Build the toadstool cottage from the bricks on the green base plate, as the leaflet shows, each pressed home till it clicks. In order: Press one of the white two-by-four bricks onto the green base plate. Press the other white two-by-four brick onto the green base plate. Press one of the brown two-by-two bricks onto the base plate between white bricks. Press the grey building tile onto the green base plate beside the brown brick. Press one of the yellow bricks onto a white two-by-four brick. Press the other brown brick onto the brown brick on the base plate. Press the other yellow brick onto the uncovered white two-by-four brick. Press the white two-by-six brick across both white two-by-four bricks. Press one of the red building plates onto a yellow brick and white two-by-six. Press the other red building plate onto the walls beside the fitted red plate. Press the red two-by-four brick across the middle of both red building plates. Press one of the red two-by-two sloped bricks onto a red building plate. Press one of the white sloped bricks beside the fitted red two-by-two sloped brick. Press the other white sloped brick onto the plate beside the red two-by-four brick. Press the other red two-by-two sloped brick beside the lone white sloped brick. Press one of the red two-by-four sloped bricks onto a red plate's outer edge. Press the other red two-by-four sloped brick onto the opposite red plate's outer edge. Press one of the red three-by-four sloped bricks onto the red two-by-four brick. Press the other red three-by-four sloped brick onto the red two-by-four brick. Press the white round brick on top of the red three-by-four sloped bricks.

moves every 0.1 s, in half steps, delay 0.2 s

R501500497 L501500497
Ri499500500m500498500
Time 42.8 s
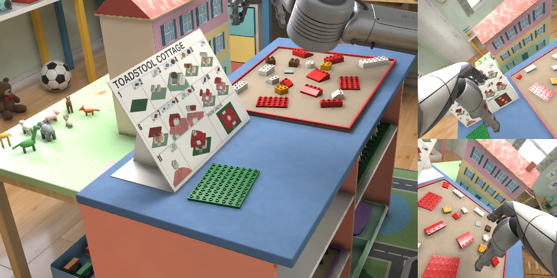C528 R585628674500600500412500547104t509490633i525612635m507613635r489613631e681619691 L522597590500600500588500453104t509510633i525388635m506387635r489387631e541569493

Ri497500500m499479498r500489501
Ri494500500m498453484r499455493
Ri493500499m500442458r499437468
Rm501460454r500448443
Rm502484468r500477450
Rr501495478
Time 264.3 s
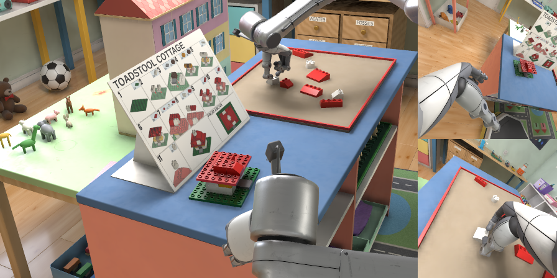C528 R539669670497600504578500562008t517533622i518567624m507547577r489544568e603586656 L512633423549557566584450480104t509510633i525388635m506387635r489387631e591608365

Rr500501498
Rm500501498
Rt501505499i501495499r500501499
R501504502t500506498i501494498m500501498r500501499
R501496502t500507498i501493498m500501498r500501498
R501486502t500508498i501493497m500501497
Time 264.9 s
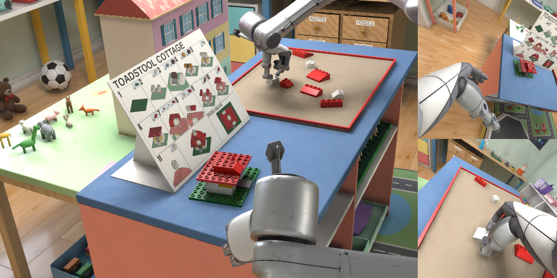C528 R539669670497600504578500562008t517533622i518567624m507548572r489545564e603586656 L512633423549557566584450480104t509510633i525388635m506387635r489387631e591608365

R503472501t500506498r500501498
R504462499500498500500t500504499i501496498m500500499
R502446487500490500500t500504499m500499502r500500501
R500434468500480500500t500504499m500499503r500499502
R498436439500462500500t500504499r500499502
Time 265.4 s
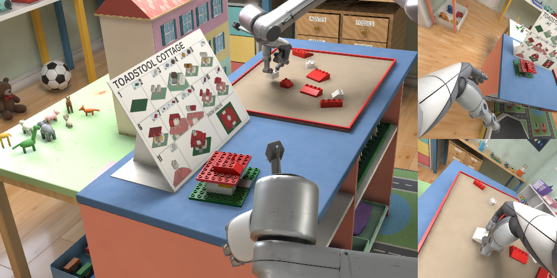C528 R539662669497600504578500563008t517533622i518567624m507549569r489546561e604583656 L512633423549557566584450480104t509510633i525388635m506387635r489387631e591608365

R496448415500444500500t500505498
R493466403500434500500t500506498i500495498m500500499
R490482402500434500500i501494498m500500498r500501499
R487494405497434499500t500507498i501493498r500501498
R484498408497434499500t500508498i501492497m500501498
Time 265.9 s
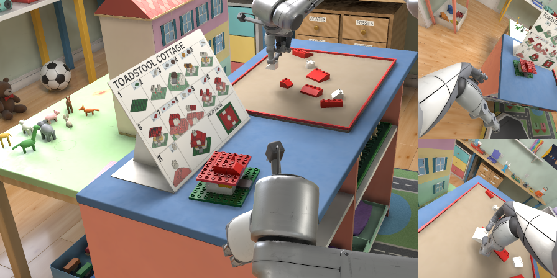C528 R538648649495600503544499590008t517534622i518567624m507548571r489545563e610576656 L512633423549557566584450480104t509510633i525388635m506387635r489387631e591608365

R481502412497434499500t500508498r500500498
R478504417498434501500t500508497
R475504420498434501500t500508497m500500499
R474504422498434501500e475512496
R470504424498434501500
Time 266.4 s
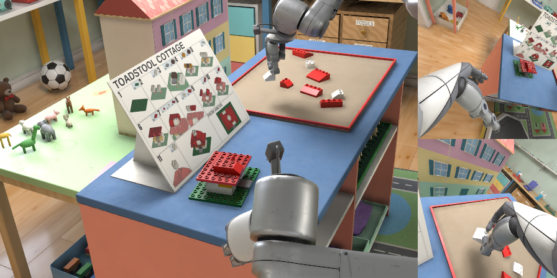C528 R532647626495600500486499599008t517534622i518567624m507549568r489546560e608577656 L512633423549557566584450480104t509510633i525388635m506387635r489387631e591608365

R468504424498434501500
R466504425498432501500t500508498
R465504427498432501500t500508498
R464502430498434501500t500508497
R461502429498434501500t500508497
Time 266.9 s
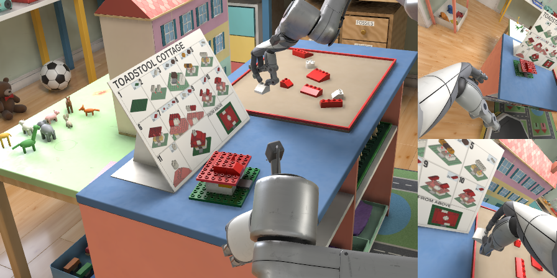C528 R524647605496600497433499574008t517534622i518567624m507549568r489546560e603580655 L512633423549557566584450480104t509510633i525388635m506387635r489387631e591608365

R461502429498434501500t500508497
R463502428498434501500t500508497e462518488
R465502427496434501500t500508497e461514486
R464504426496432501500t500508497
R466504425498434501500t500508498
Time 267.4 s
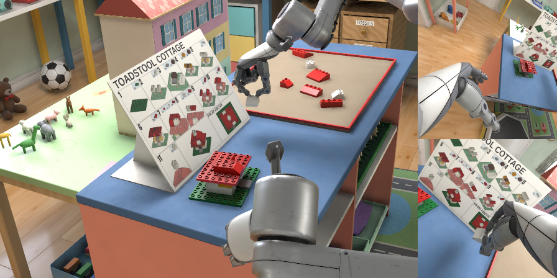C528 R515647586499600496403500524008t517534622i518567624m507549568r489546560e597584654 L512633423549557566584450480104t509510633i525388635m506387635r489387631e591608365

R469502422498434501500t500508498
R472502419498434501500t500508498
R474502416498432501500t500508497
R476502411498434501500t500508497
R479502408498434501500t500508497e421506448
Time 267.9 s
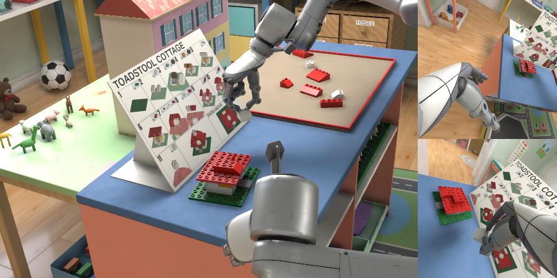C528 R507647565502600496406501465008t517534623i518567624m507549568r489546560e586588649 L512633423549557566584450480104t509510633i525388635m506387635r489387631e591608365

R482502403498434501500t500508497
R486502401498436501500t500508497
R491504406498442501500t500508497
R495506415498450501500t500508498
R497508434500462500500t500508498
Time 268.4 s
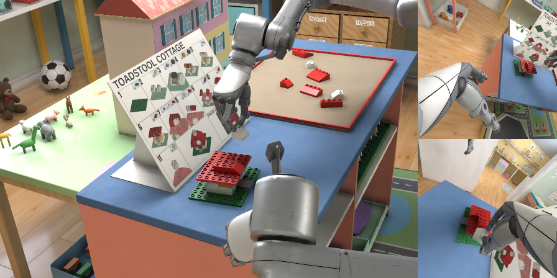C528 R502648540504600498442501419008t517534622i518567624m507549568r489546560e568589637 L512633423549557566584450480104t509510633i525388635m506387635r489387631e591608365

R499508452500474500500t500508498
R501512472498486501500t500508497
R501514489t499507498i501493497
R500512500500500500500t499504499i501495498m500500501
R501506504500500500500t499503499i501496498m500499502r500500502
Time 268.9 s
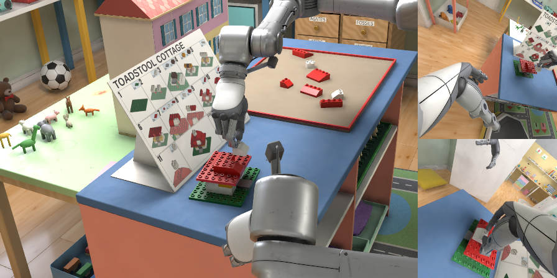C528 R501650526505600499465500406008t517534622i518567624m507549568r489546560e557592625 L512633423549557566584450480104t509510633i525388635m506387635r489387631e591608364

Rt499504498m500499503r500499503
Rt499504498m500499503
R503502501t499504499r500499502
Rt499504499m500500502
Rt499504499
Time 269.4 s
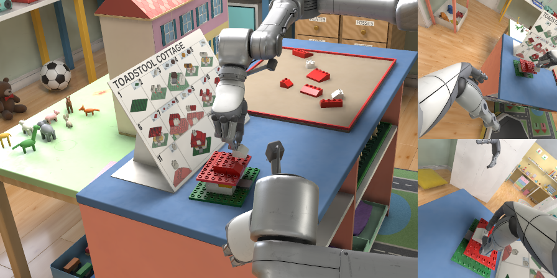C528 R501651526505600499465500406008t517533622i518567624m507547571r489545563e556593624 L512633423549557566584450480104t509510633i525388635m506387635r489387631e592608364

R501504504497502499500t499504499
R502510506495506497500t499504499
R502516506t499504499
R501518504497502499500t499504499
R501516502t499504499r500500501
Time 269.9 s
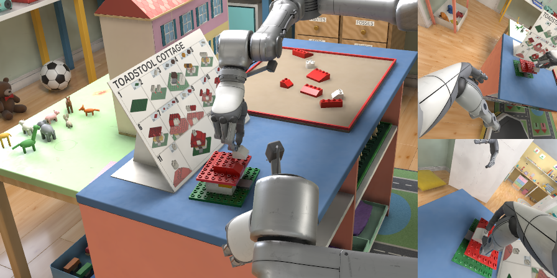C528 R501652526506600496463499407008t517533623i518567624m507547573r489545564e557594625 L512633423549557566584450480104t509510633i525388635m506387635r489387631e592608364

R503516501t499504499
R500512500t499504499
R497508499t499504499
R497506499t499504498i500497499
Rt499504498
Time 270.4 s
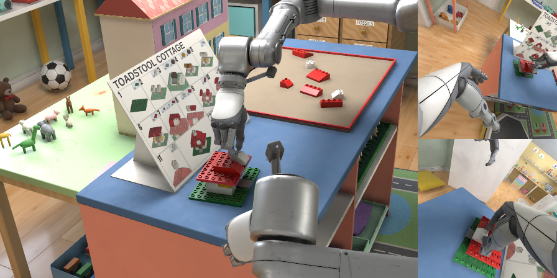C528 R501656526506600496463498407008t517533623i518567624m507547573r489545565e557596625 L512633423549557566584450480104t509510633i525388635m506387635r489387631e592608364

Rt499504499
R501502504t499504499
Rt499504499
Rt499504499
Rt499504499
Rt499504499
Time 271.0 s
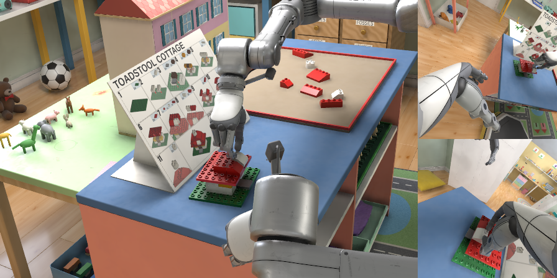C528 R500656526506600496463498407008t517534622i518567624m507547573r489545565e557597624 L512633423549557566584450480104t509510633i525388635m506387635r489387631e592608364

R503500501t499504499
R503498501t499504499
Rt499504499
Rt499504498
Rt499504498
Rt499504499
R501502504500498500500t499503499
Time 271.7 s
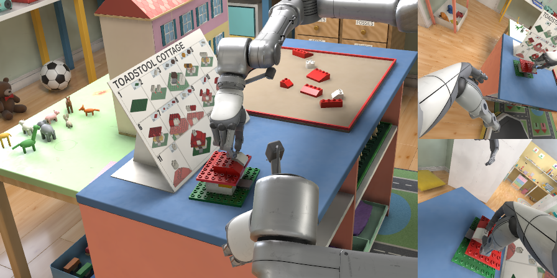C528 R500656526506600496463498407008t517534622i518567624m507547573r489545565e557597624 L512633423549557566584450480104t509510633i525388635m506387635r489387631e592608364

R501504504498496501500t499503499
R501506502t499503499
R503508501t499503499e493498492
R503508501t499503499e489500487
R503508503t499503499
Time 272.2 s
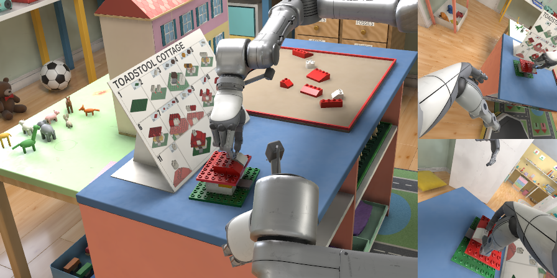C528 R500657526506600495464498407008t517534622i518567624m507547573r489545565e557597625 L512633423549557566584450480104t509510633i525388635m506387635r489387631e592608364

R503510501t499504499i501496499r500500499
R503514503t499505498i501495498m500500499
R503516503t499506498i501494498m500500498r500501498
Rt499505499m500501497
Rt499505499i501495499m500500499
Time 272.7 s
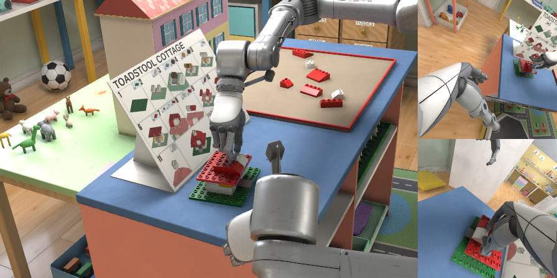C528 R500658526506600495464497407008t517533622i518567623m507548572r489545564e556597624 L512633423549557566584450480104t509510633i525388635m506387635r489387631e591608364

Rt499505499
Rt499505499m500500501r500499501
R503508503t499503499i500497499
R503506503t500500499i499500500m500500499r500501500
R503504503t500499500i500501500m500500499r500501499
R503500503t500499500
Rt500498500i500502500
R503500501
R503498501t499496500i499504500
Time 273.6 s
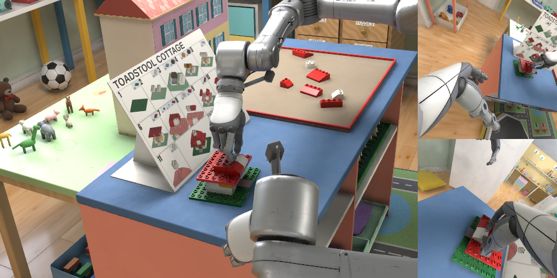C528 R500658526506600495464498407009t517533621i518568623m507548570r489546563e556597624 L512633423549557566584450480104t509510633i525388635m506387635r489387631e591608364

Ri499504501m500499504r500499503
R503494501m500499506r500498505
R503490501t500498501i500502500m500500507r500499506
R504490501504500505500t500503501i500496500m499500507r500499506
R506498500508500510500t501504501i501495500
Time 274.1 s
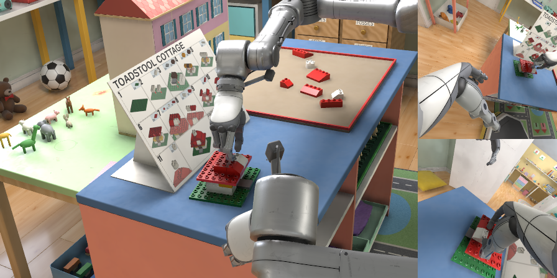C528 R500657526506600495464498407015t516529621i517573624m507547574r489545565e556597624 L512633423549557566584450480104t509510633i525388635m506387635r489387631e591608364

R506502500508500510500t501505500i501495500m500500502
R506502500504500507500t501505500i501495500
Rt500503499i500497499
R503506503t501509497i501491496m500500498r500500498
R503512503t500502500i500498500m499500500r499500500
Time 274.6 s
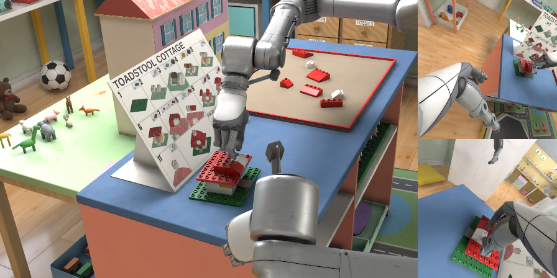C528 R501656526500600500464500407008t517533622i519568624m507547580r490544571e557596625 L512633423549557566584450480104t509510633i525388635m506387635r489387631e591608364

R503516501t500504499i500496499m500500499r500500499
R503516501t499498502i499503502m500500501r500500501
R503518501
R503522503t499497502
R503526501i499504503
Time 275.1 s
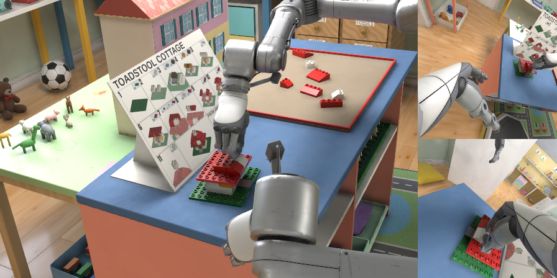C528 R501658526500600500464500407000t518539621i519562622m507547579r489544570e557597625 L512633423549557566584450480104t509510633i525388635m506387635r489387631e591608364

R501528502t499497502i499505503
R501528504501500497500t499497502i499504503
Rt500501501i500501501m500501500r500500499
Rt500504500i500497500m500500497r500500497
Rt500508499i501494499
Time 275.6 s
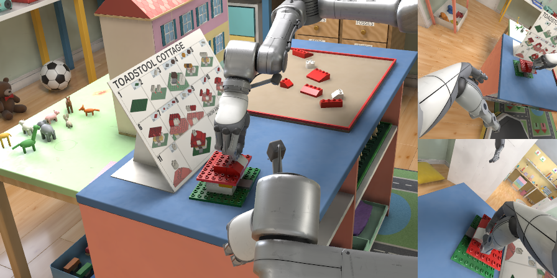C528 R501658526499600500464499407000t518538620i519562621m507546579r489544571e556597624 L512633423549557566584450480104t509510633i525388635m506387635r489387631e591608365

R501518504t500507500i500496500
R503506501t499502501i499503502m500500501r500500501
R502484499t498493504i498511504m500500502r500500502
R503460501t498491503i498512503m500500502r500500503
R515448518t499494502i499508502m500500502
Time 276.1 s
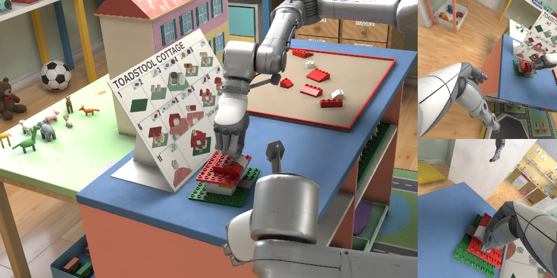C528 R501659526500600500464500407000t518541619i520557620m507546577r489544569e556597624 L512633423549557566584450480104t509510633i525388635m506387635r489387631e591608365

R536454545t499494501i499506501m500501502e527462531 Le493502504
R559470575500498500500t499494500i499505500
R575484597499494498500
R586494610499492498500i500502500
R589500613499492498500
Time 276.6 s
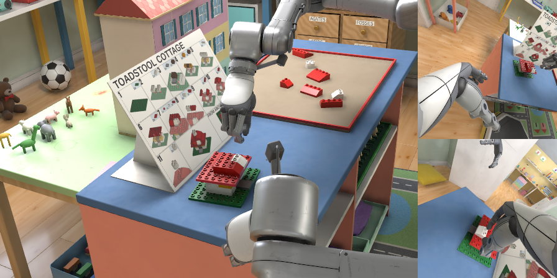C528 R507649534500600500465500406013t516530622i518572624m507547580r489544571e563589632 L512633423549557566584450480104t509510633i525388635m506387635r489387631e591608364

R590502615499490496500
R589504613501490496500
R589504613501490496500
R589504613501490496500
R590504615501490496500
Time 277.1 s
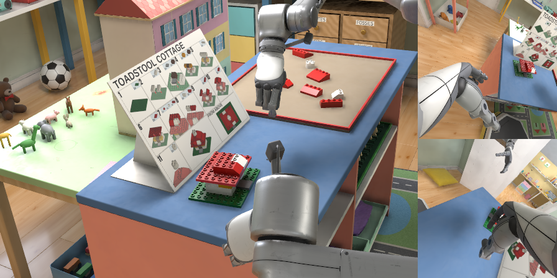C528 R529648562500600500472500404017t516528622i518573624m507547580r489544571e593580651 L512633423549557566584450480104t509510633i525388635m506387635r489387631e591608364

R590504615501490496500
R590502615501488496500
R590502615499488496500
R588504616499490496500
R588504616500490494500e575468485
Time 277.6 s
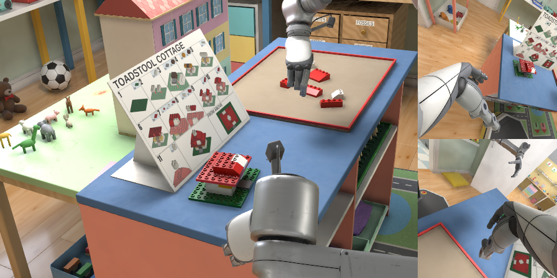C528 R552648591502600500480500402017t516528622i518573624m507547580r489544571e624564655 L512633423549557566584450480104t509510633i525388635m506387635r489387631e591608365

R590508615501490496500
R590518615501490496500
R582530605501492496500
R566542588501492496500
R547550564
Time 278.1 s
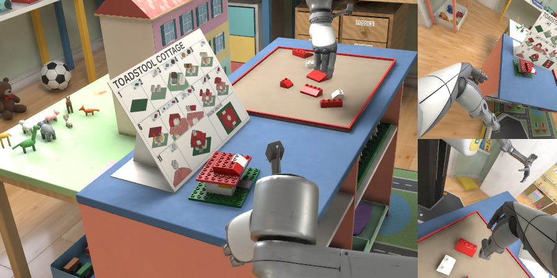C528 R575649619503600499489499401017t516528622i518573624m507547580r489544571e646554650 L512633423549557566584450480104t509510633i525388635m506387635r489387631e591608365

R530554538503496497500
R515546520
R505532509502498499500
R503520503
R501512502
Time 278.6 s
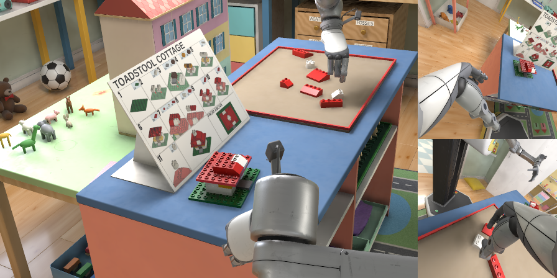C528 R585660633505600500493500400017t516528622i518573624m507547580r489544571e645554651 L512633423549557566584450480104t509510633i525388635m506387635r489387631e591608365

hold
hold
hold
R503518503
R503532503
